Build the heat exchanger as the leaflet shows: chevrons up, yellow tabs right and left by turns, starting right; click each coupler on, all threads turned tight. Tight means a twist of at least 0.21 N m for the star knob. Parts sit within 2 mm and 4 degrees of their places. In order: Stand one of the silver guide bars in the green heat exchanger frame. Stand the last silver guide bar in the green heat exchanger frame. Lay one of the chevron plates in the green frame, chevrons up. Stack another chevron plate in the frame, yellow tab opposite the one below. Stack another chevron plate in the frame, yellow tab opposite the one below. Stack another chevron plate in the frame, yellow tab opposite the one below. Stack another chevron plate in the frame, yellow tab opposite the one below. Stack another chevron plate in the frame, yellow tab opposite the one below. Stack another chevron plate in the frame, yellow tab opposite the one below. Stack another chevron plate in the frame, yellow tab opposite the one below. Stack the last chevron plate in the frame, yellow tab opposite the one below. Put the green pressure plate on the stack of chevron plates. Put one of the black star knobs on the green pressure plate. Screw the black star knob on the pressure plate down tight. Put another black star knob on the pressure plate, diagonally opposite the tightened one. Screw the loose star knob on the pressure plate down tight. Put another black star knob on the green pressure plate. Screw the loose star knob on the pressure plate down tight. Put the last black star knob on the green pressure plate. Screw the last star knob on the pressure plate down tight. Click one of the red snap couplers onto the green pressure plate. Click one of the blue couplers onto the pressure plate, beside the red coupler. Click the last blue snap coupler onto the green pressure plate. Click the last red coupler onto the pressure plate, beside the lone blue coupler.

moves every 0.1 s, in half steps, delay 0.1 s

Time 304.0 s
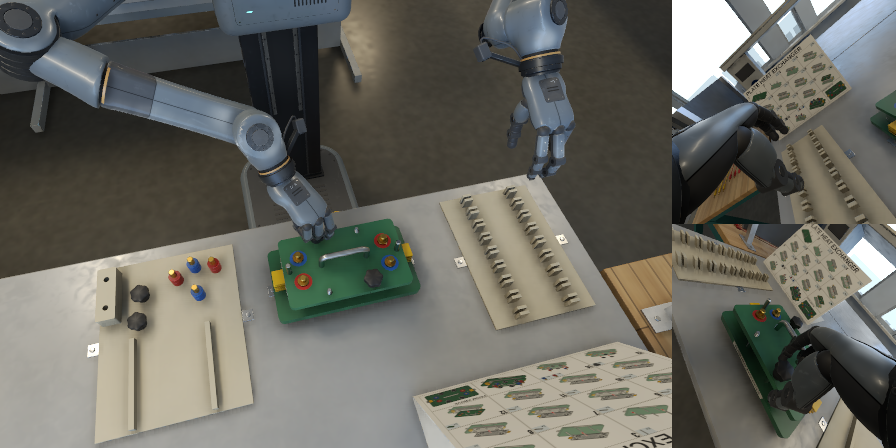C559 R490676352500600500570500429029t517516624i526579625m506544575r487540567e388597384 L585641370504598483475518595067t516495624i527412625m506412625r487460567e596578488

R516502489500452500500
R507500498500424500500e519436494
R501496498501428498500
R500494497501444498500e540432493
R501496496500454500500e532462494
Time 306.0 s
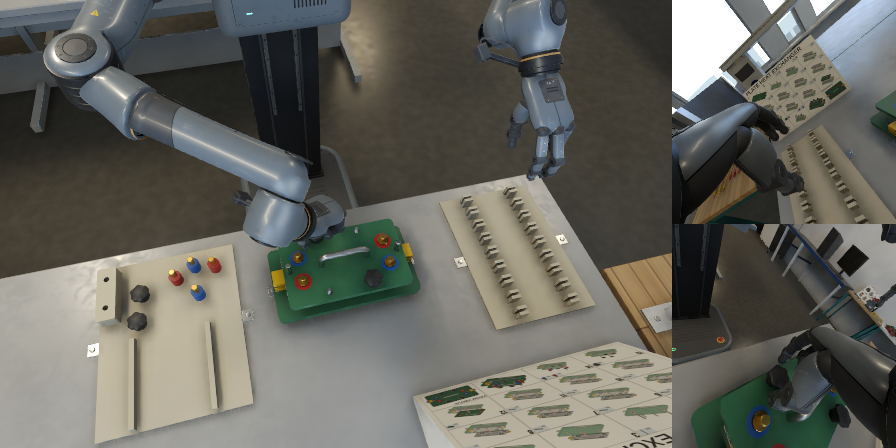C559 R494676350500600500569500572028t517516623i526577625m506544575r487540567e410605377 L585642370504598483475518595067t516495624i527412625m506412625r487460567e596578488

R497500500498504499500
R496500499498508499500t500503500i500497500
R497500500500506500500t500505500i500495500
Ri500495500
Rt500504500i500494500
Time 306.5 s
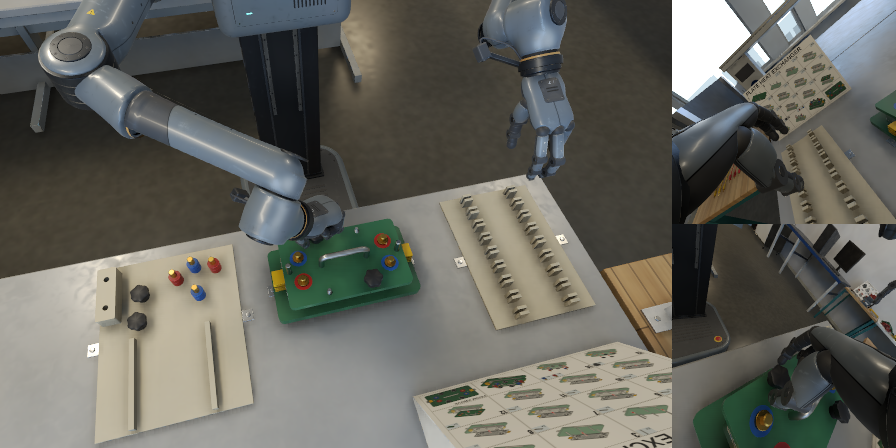C559 R493676350500600500572500570023t517519624i526573625m506544575r487540567e408605377 L585641370504598483475518595067t516495624i527412625m506412625r487460567e596578488

Rt500504500i500495500
Rt500504500i500494500
Rt500504500i500494500
Rt500504500i500497500
Rt500504499i499494498
Rt501515496i498483494m500500498r500500498
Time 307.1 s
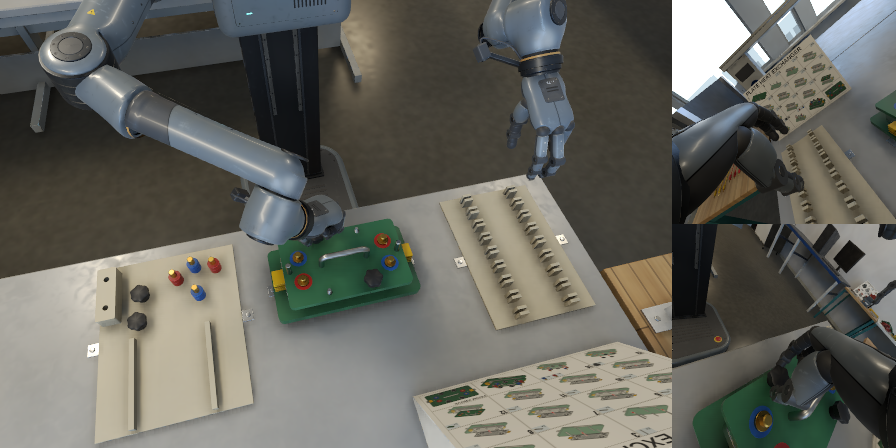C559 R494676350500600500572500570014t517524624i525566625m506544575r487540567e408605377 L585641370504598483475518595067t516495624i527412625m506412625r487460567e596578488

Rt503526492i498474489m500500497r500500497
Rt503529490i497471487m500500497
R498498499500506500500m500500497r500500497
R498498499500526500500m500500497r500500497e475486504
R500498497500548500500m500500497r500500497
R500498497498560499500t506527490m500500497r500500497
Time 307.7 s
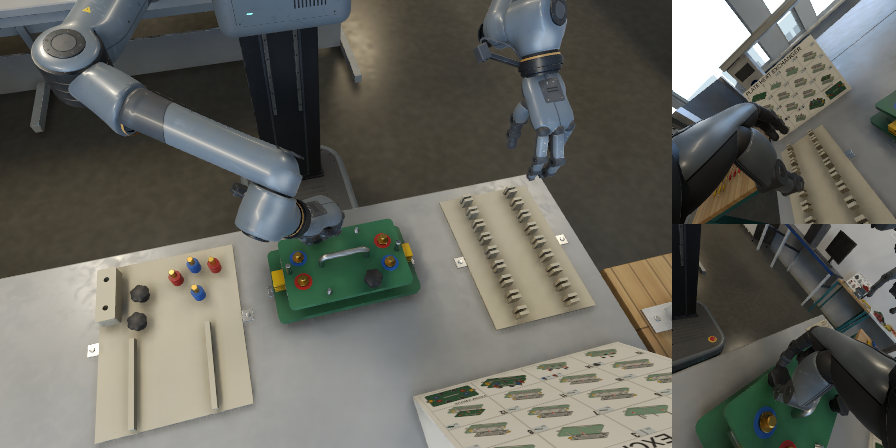C559 R493676350500600500580500560011t513527623i525565625m506544570r487541562e406604378 L585642370504598483475518595067t516495624i527412625m506412625r487460567e596579488

R500498497498564499500e454466511
R501498496497566500500t511527491m500500497r500501497
R499498494499566502500
R499498494498564499500t512527491m500500497r500501498
R498498496498562499500e474476511
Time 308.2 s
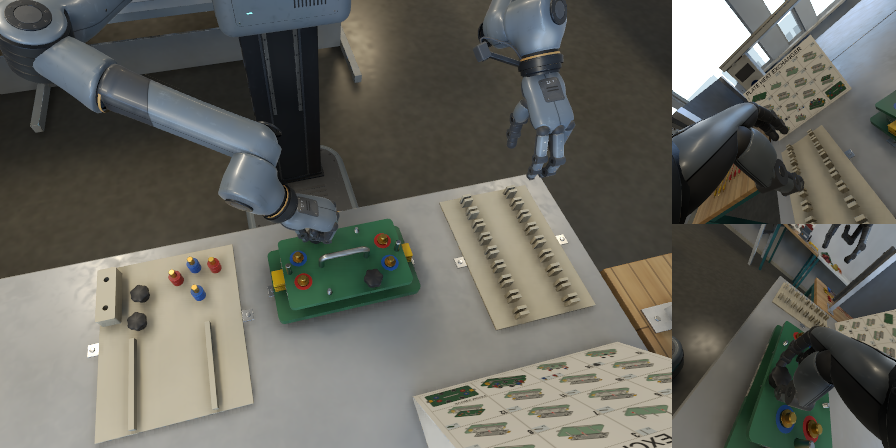C559 R493676350499600500600501506011t511527622i525564624m506544566r487541558e395595380 L585641370504598483475518595067t516495624i527412625m506412625r487460567e596578488

R497498498498562499500e472508511
R498498499498562499500
R498498496498550499500t517527491i498472488m500501499r500501499
R497500498500478500500t521528491e510486497 Le500502500
hold
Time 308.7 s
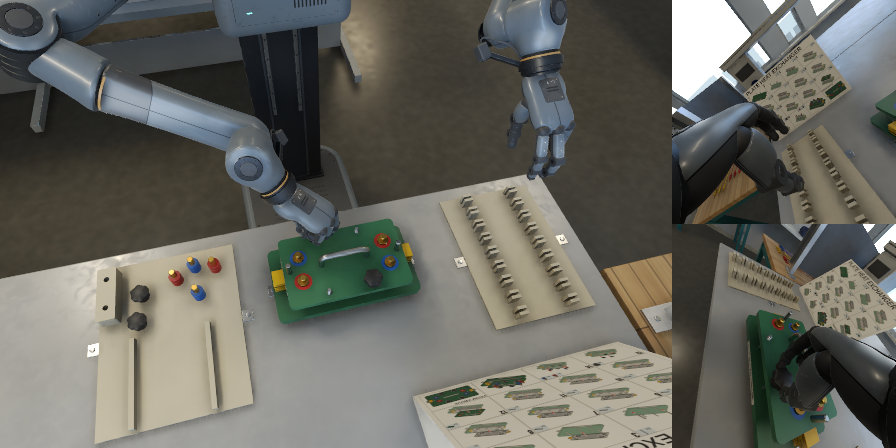C559 R493676351500600501593501463009t504528621i525562624m506545564r486542556e390597383 L585641370504598483475518595067t516495624i527412625m506412625r487460567e596578488

hold
R498500499
Rt520529490i498472487
Rt510515497i498485495
Rt499500500i500499500
Rt500499500i500501500
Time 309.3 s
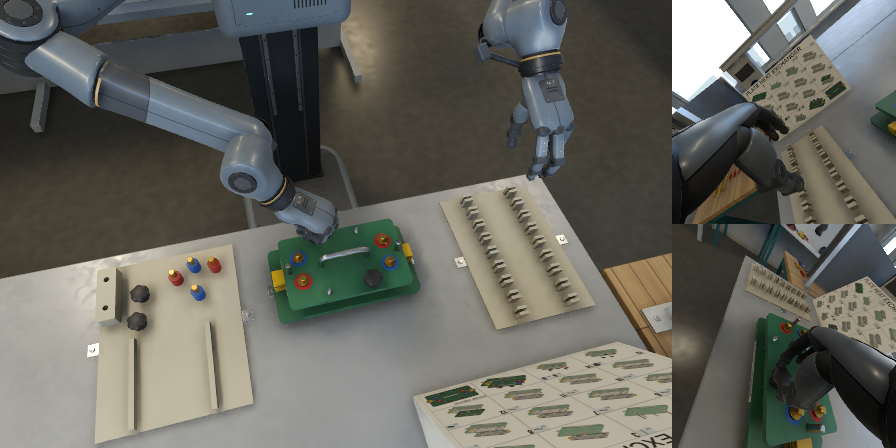C559 R493676351500600501598501479011t508527622i525564625m506545563r486543556e392593382 L585641370504598483475518595067t516495624i527412625m506412625r487460567e596579488

Rt501499500i500502500
Rt502498500i500502500
Rt501497500i500502500 L500500500
Rt504492501i501508500m500499504r500499504
Rt506493501i501511500m500500506r500499505
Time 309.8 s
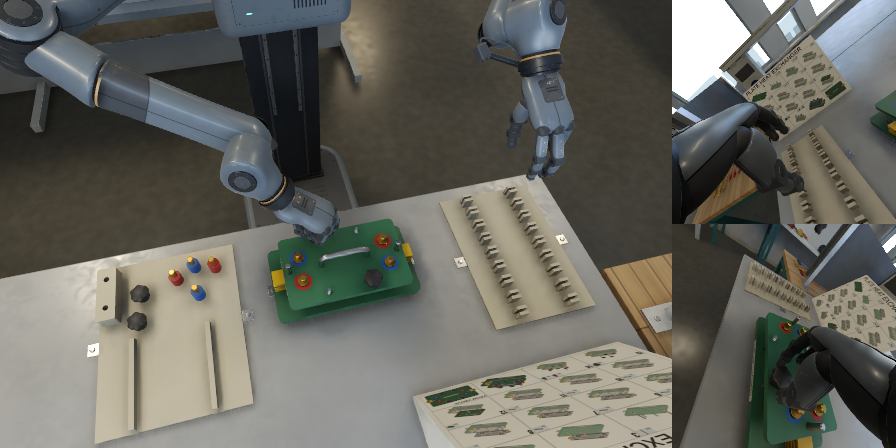C559 R493676351499600501598501478016t508524622i525568625m506545563r486543556e391594382 L585641370504598483475518595067t516495624i527412625m506412625r487460567e596578488

Rt507495501i501508500m500500506r500500506
Ri500502500m500500506r500499505
Rt503500500m500500505r500499505
Rm500499504r500499504
Ri500499500r500499502
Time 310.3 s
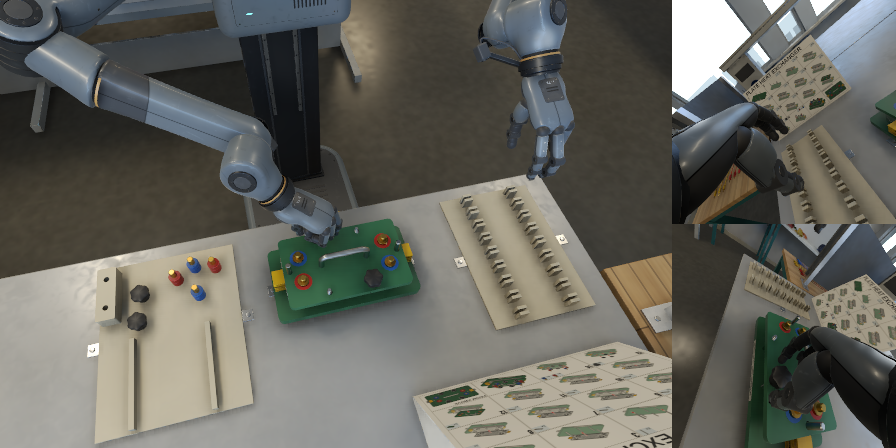C559 R493676350499600500597501478027t516517624i526576625m506544572r487541564e391594382 L585641370504598483475518595067t516495624i527412625m506412625r487460567e596578488

R502498501
Rm500500501
R500498500
R497490500
R498470499
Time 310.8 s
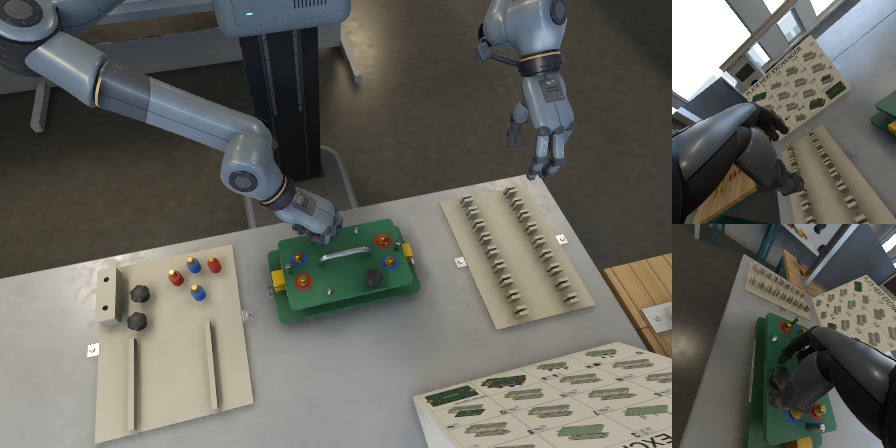C559 R493676351499600501597501478026t516517623i526576625m506543575r487540566e392594382 L585641370504598483475518595067t516495624i527412625m506412625r487460567e596578488

R491454496500508500500
R476446489500524500500
R456456479500544500500
R436482472500560500500
R427502468500570500500
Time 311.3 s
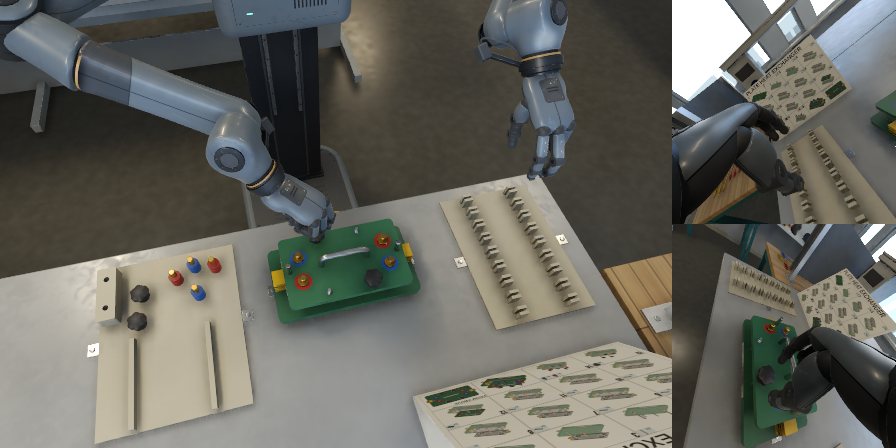C559 R488665348499600500592501461026t516517623i526576625m506544575r487540566e385589386 L585642370504598483475518595067t516495624i527412625m506412625r487460567e596578488

R425508464500574500500
R425506464499576502500e472510521
R426506465499574502500 L500500500
R425506467500574500500 L500500500
R423508465500574500500
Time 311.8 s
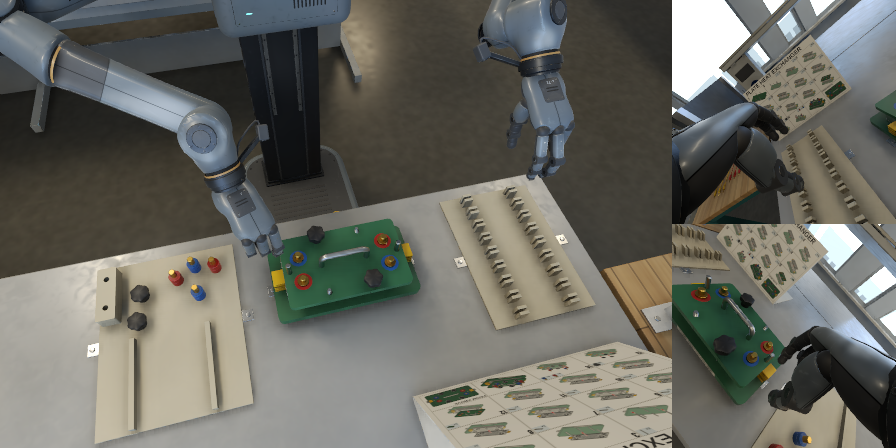C559 R468666339500600501548501412026t516517623i526576625m506544575r487540566e375592393 L585641370504598483475518595067t516495624i527412625m506412625r487460567e596578488

R425506464499574502500
R425506464500574503500e505502496
R425506464500574503500e508498493
R425506464500574503500
R425508464500574503500
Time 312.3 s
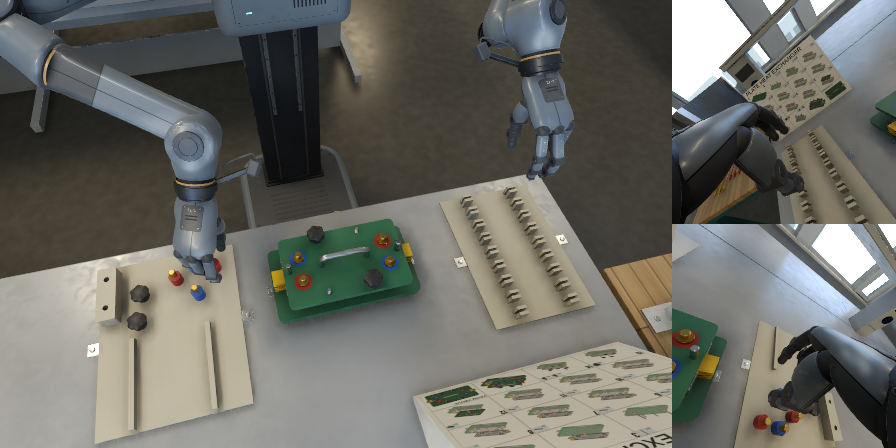C559 R447668330500600501481501402026t516517623i526576625m506544575r487540566e373594394 L585641370504598483475518595067t516495624i527412625m506412625r487460567e596578488

R425506464500574500500
R423508463500576500500
R422508464500576503500e523506482
R423518463500568503500
R421534461502560501500
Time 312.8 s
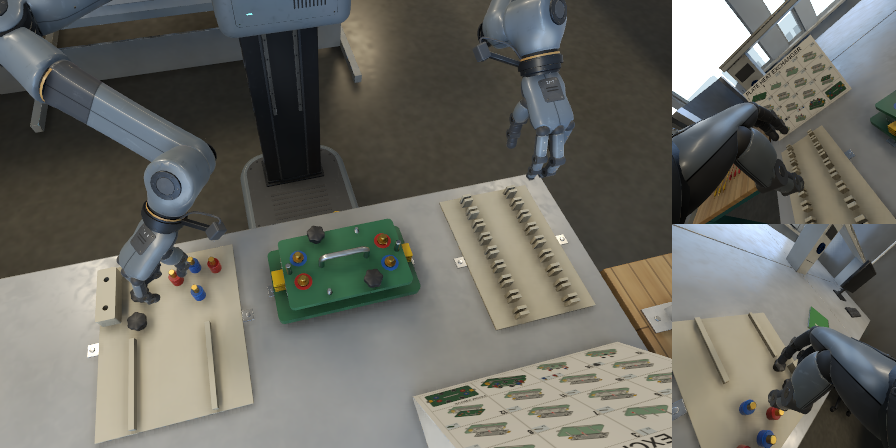C559 R426669320501600500422501437026t516517623i526576625m506544575r487540566e377596391 L585641370504598483475518595067t516495624i527412625m506412625r487460567e596579488

R428550466502544501500
R444556475499524502500
R462548484
R479532492
R491516496500500500500
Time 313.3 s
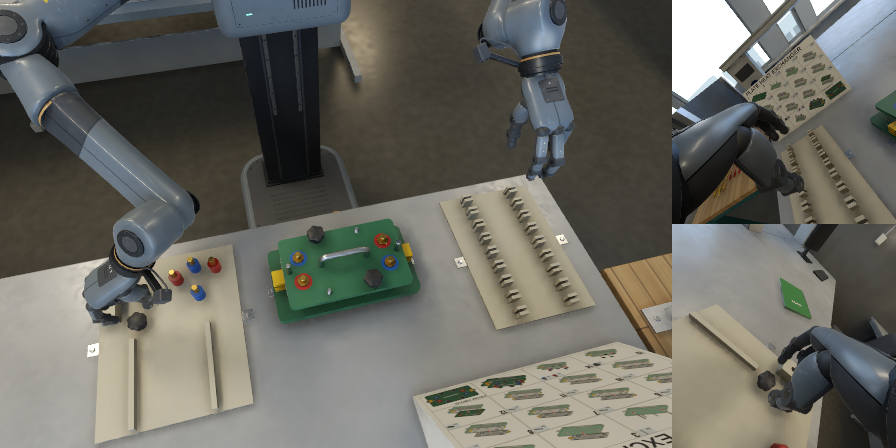C559 R409681312500600501406500467026t516517623i526576625m506544575r487540566e380603389 L585641370504598483475518595067t516495624i527412625m506412625r487460567e596579488

hold
hold
hold
hold
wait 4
R499520502500498500500
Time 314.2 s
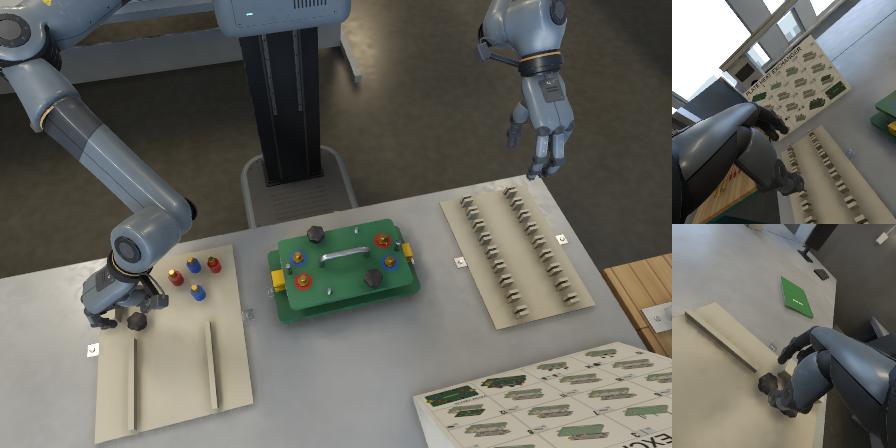C559 R408683311500600501406500467026t516517623i526576625m506544575r487540566e381604388 L585641370504598483475518595067t516495624i527412625m506412625r487460567e596579488

R499538502497496500500
R499546502
R499540502e507514498
R500524503e509506494
R500506500500500500500
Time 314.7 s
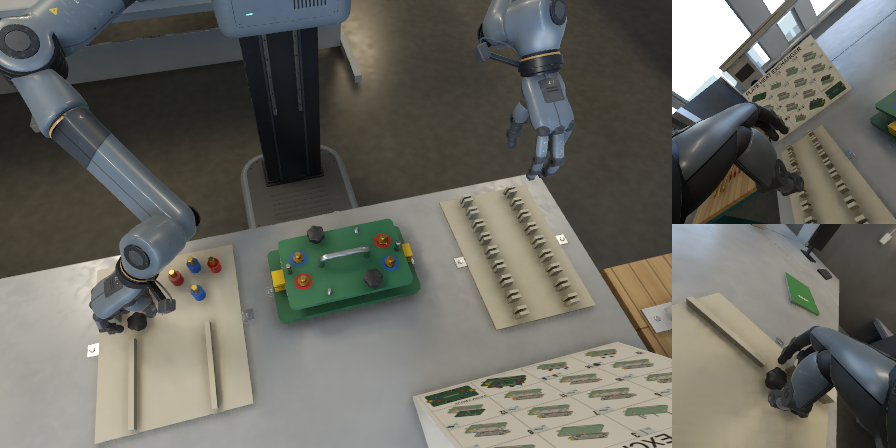C559 R408692312500600500406500465026t516517623i526576625m506544575r487540566e382608388 L585641370504598483475518595067t516495624i527412625m506412625r487460567e596579488

R500500500
hold
hold
Rt500505500i499495500
hold
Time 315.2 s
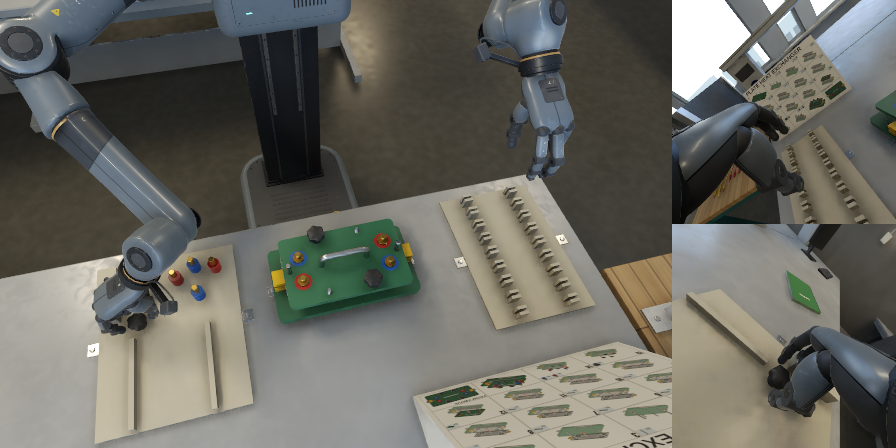C559 R408693312500600500406500465026t516517623i526575625m506544575r487540566e382608388 L585641370504598483475518595067t516495624i527412625m506412625r487460567e596578488

Ri499494500
Rt500504500i499494500
Ri499494500
Rt500504500i499494500
Rt501503500i500496499
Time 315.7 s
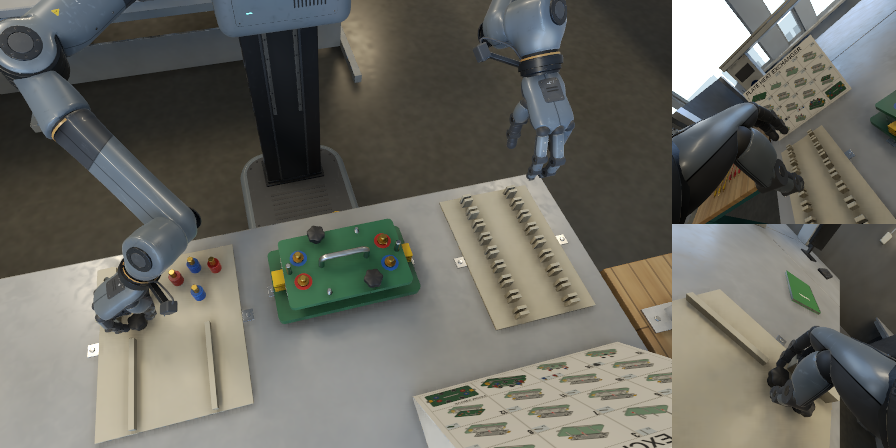C559 R408693312500600500406500465016t516523624i525567626m506544575r487540566e382608388 L585641370504598483475518595067t516495624i527412625m506412625r487460567e596578488

Rt501509498i499491497m500500497r500500498
Rt502515497i499486495r500500497
Rt502516496i499486495m500500497r500500497
Rt503517496i499484495m500500497r500500497
Rm500500497r500500497
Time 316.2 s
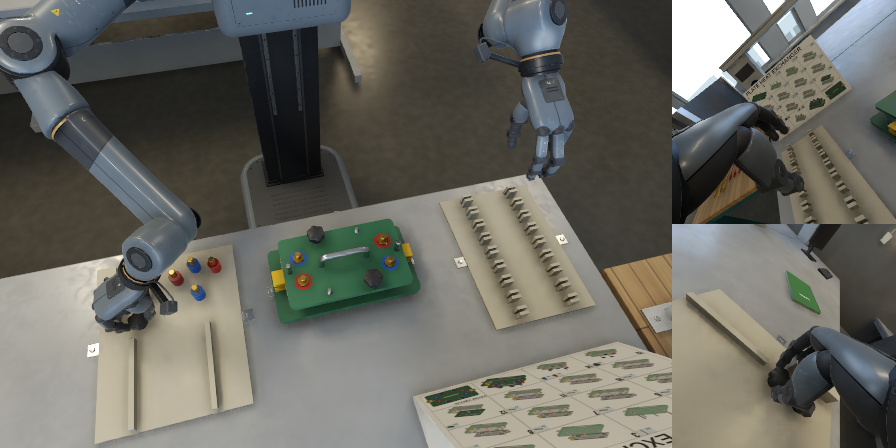C559 R408693312500600500406500465013t515524623i525565625m506544572r487540563e382608388 L585641370504598483475518595067t516495624i527412625m506412625r487460567e596578488

Rm500500497r500500497
Rm500500497r500500497
hold
R500488500t504516496m500500497r500501498
R500470500
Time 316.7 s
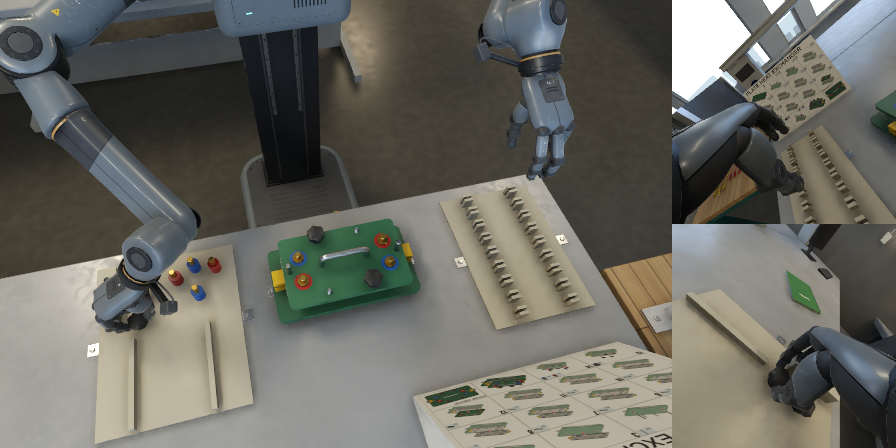C559 R408693312500600500406500465013t515524623i525565625m506544567r487540559e382608388 L585641370504598483475518595067t516495624i527412625m506412625r487460567e596578488

R503448500m500500497r500501498
R504428501
R514414501500498500500
R529408501500494500500m500501499r500502499
R554422505502480501500e500462500
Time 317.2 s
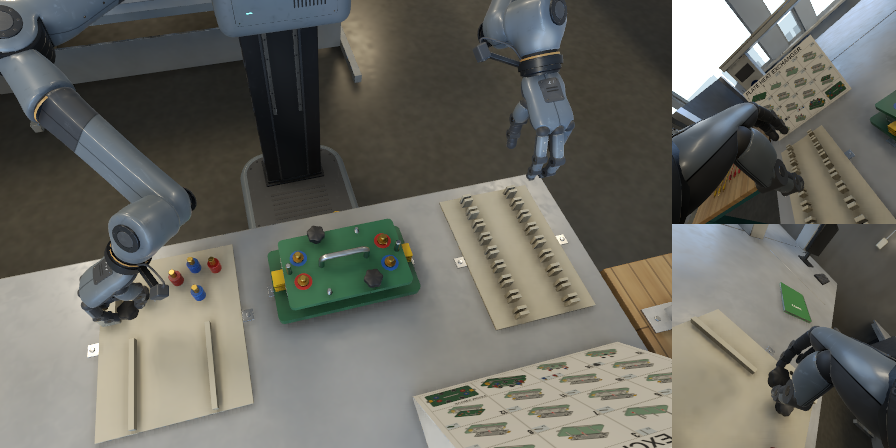C559 R410675312500600499407500464013t515525623i525565625m506544564r487541557e379602389 L585641370504598483475518595067t516495624i527412625m506412625r487460567e596578488

R578448509502458501500
R594470510500440500500
R602484511501430498500
R602492511501426498500
R604494510501426498500t505516497e509492494
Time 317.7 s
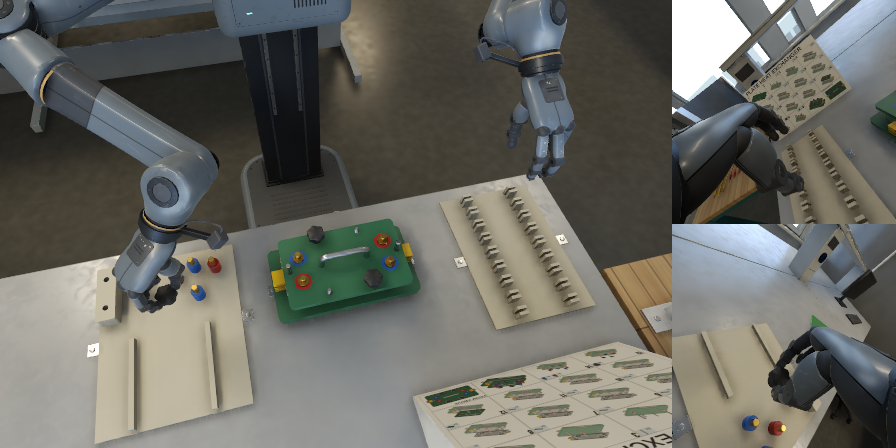C559 R433665314500600500434500425014t515525623i525565625m506545563r486543556e380596389 L585641370504598483475518595067t516495624i527412625m506412625r487460567e596578488

R604494510500426500500
R604494510498426499500
R605498513501426498500
R603498512501426498500
R604500510500426497500e526500485
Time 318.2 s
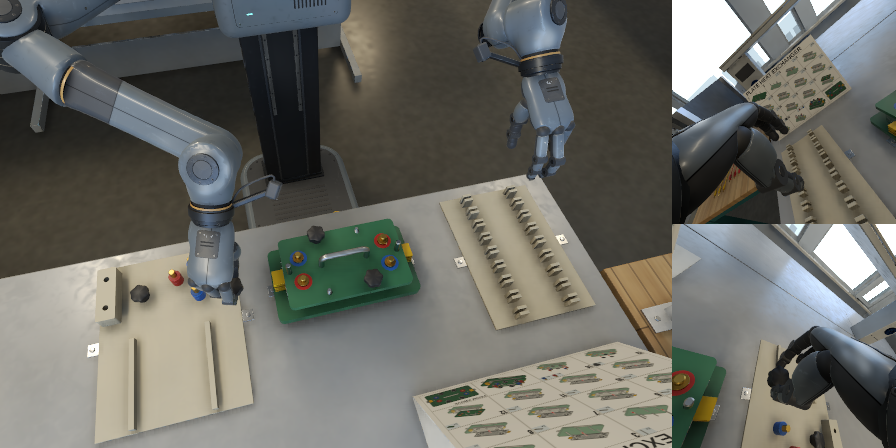C559 R461663317499600500496500400014t516524624i525565625m506545563r486543556e383596386 L585641370504598483475518595067t516495624i527412625m506412625r487460567e596579488

R604500508500424497500e532496481
R603502509501426498500e541500478
R603502509501428498500e551498478
R596510509500440497500
R582520506500460497500
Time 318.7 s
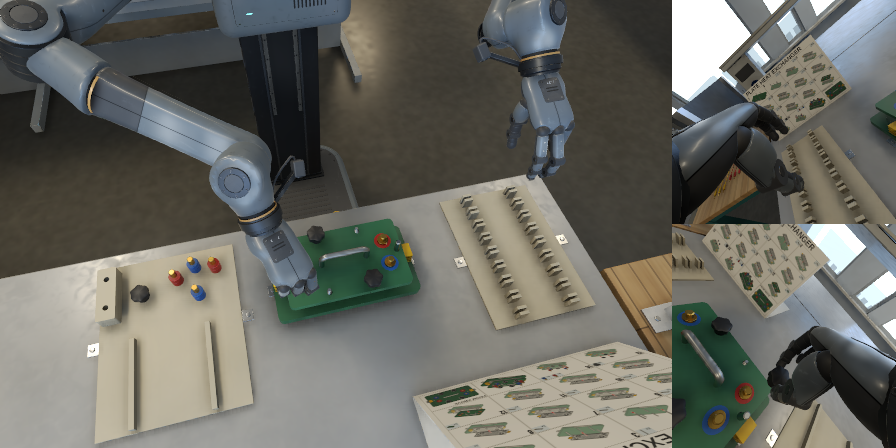C559 R488664319499600500559500420014t516524624i525565625m506545563r486543556e394595381 L585641370504598483475518595067t516495624i527412625m506412625r487460567e596579488

R559524504501480498500
R535520503501492498500
R516512502
R504504501498500499500
hold
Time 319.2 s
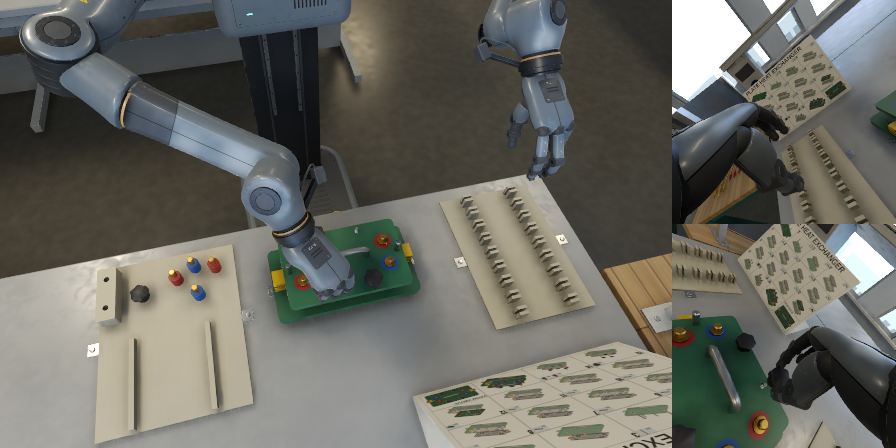C559 R500668320500600501570500429014t516524624i525565625m506545563r486543556e404599378 L585641370504598483475518595067t516495624i527412625m506412625r487460567e596579488

hold
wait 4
R499502502
R499506504
R498508506
R500510507
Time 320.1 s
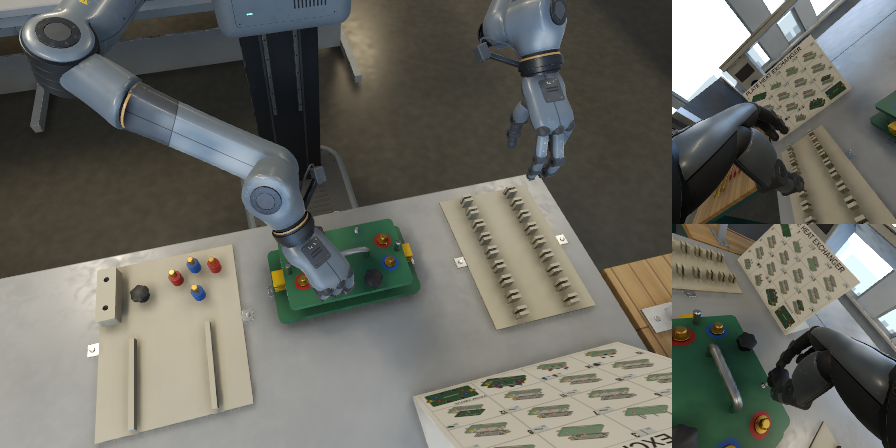C559 R500669321500600500570500429014t516524624i525565625m506545563r486543556e404599378 L585641370504598483475518595067t516495624i527412625m506412625r487460567e596579488

R498510506
R499512502
R500512500
R500512500
R500510500
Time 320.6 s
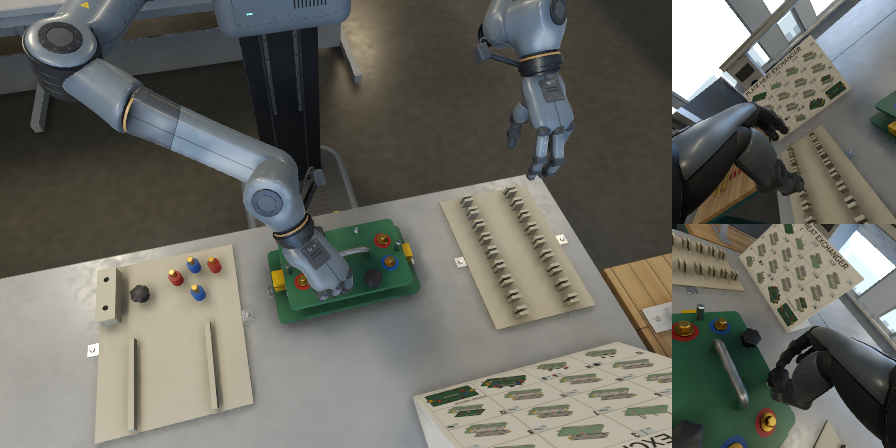C559 R500672322500600500570500429014t516524624i525565625m506545563r486543556e404601378 L585641370504598483475518595067t516495624i527412625m506412625r487460567e596579488

R500510500
R500510503
R499512502
R500510500
hold
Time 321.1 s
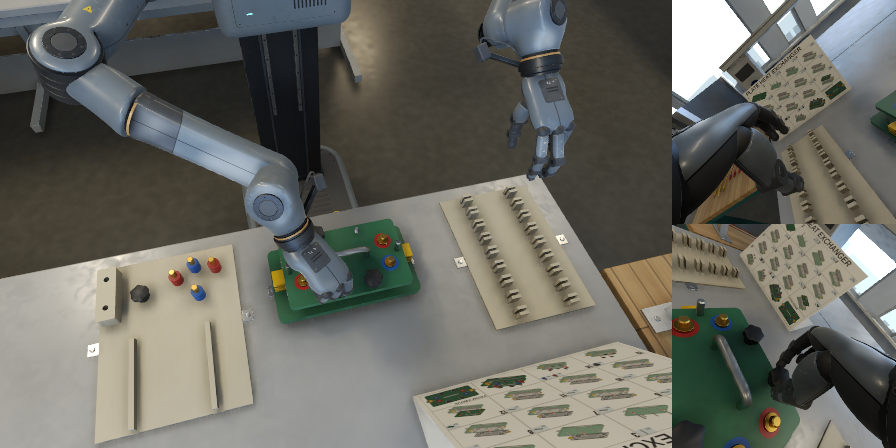C559 R500675322501600500570500429014t516525624i525565625m506545563r486543556e404603378 L585641370504598483475518595067t516495624i527412625m506412625r487460567e596579488

hold
hold
R500500500
hold
hold
hold
R500500500t505516496
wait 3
Rt503512497i499489496
R502502501t501503499i500497499
R502506501t500499500i500501500
Rt500499500i500501500
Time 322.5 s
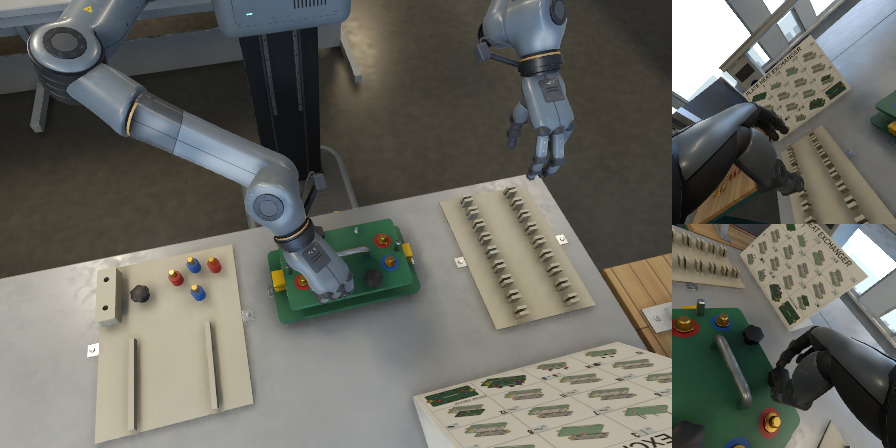C559 R500675322500600500570500429015t516524623i525566625m506545563r486543556e404603378 L585641370504598483475518595067t516495624i527412625m506412625r487460567e596579488

Rt500499500i500502500
Rt500498500i500502500
Rt501494500i501507500m500499502r500499502
Rt501493500i501508500m500500506r500499505
Rt501496500m500501507r500499505
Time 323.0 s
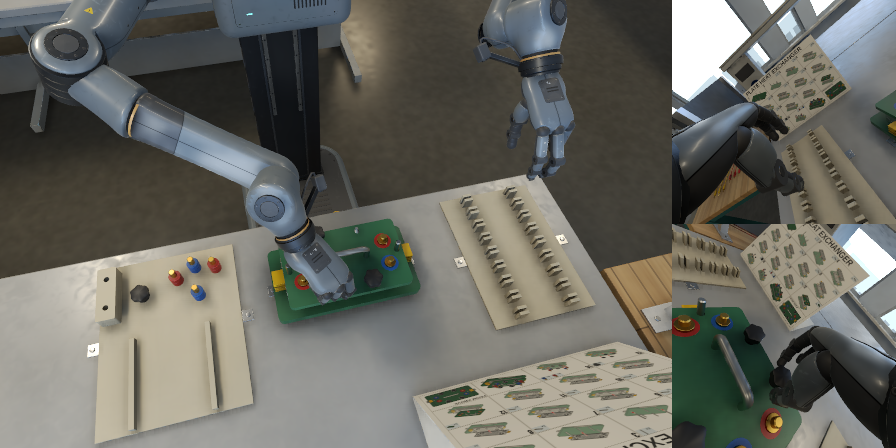C559 R500676322500600500570500429022t516519624i526572625m506544564r486543557e404603378 L585641370504598483475518595067t516495624i527412625m506412625r487460567e596579488

Ri500502500m500500506r500499505
Rm500500505r500499505
Rt500501500m500499504r500499504
R501498498r500499503
R516498489r500499502
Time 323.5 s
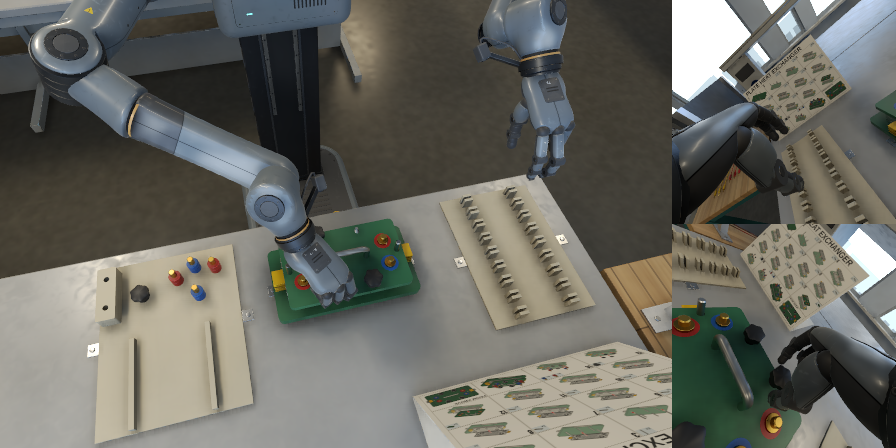C559 R500675322500600500570500429026t517517624i526575625m506544574r487541565e404603378 L585641370504598483475518595067t516495624i527412625m506412625r487460567e596579488

R532496484m500500501
R544498498
R550498510
R546498505t503512500
R533500489t502512500
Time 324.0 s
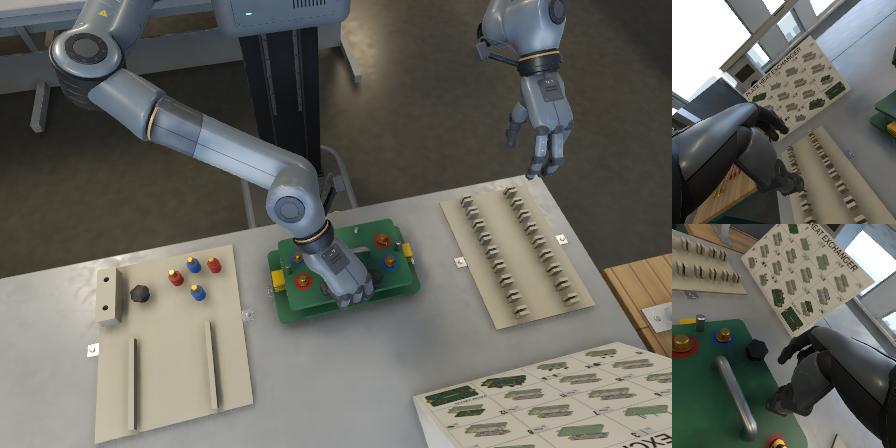C559 R509675321500600500570500429032t516511624i526575625m506544575r487540567e411604377 L585641370504598483475518595067t516495624i527412625m506412625r487460567e596579488

R512502477t501509499
R490500470t500501500
R469498467t499498500
R459500472t499496500
R447502478e470488500 L498500499
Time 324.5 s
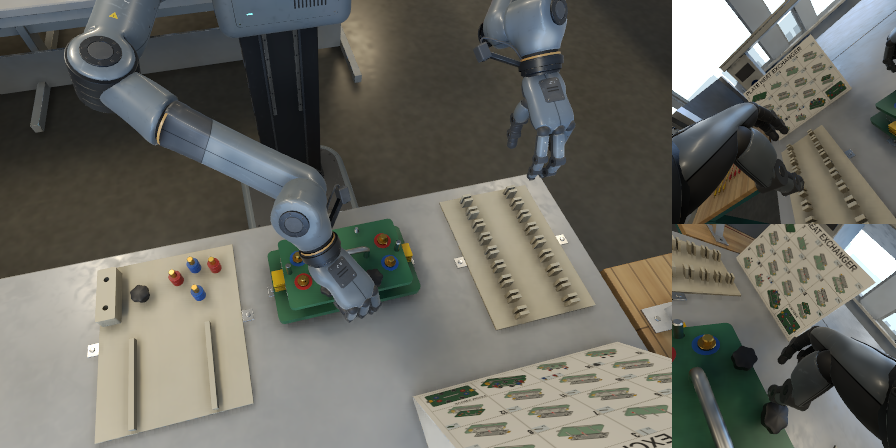C559 R509675315501600500570500429019t521524623i526575625m506544575r487540567e416605376 L585641370504598483475518595067t516495624i527412625m506412625r487460567e596579488

R446504489t495489501
R458506509t495485502
R483504527t497485501 L494496501
R511500536 L500498503
R533500537t501500500 L505500504
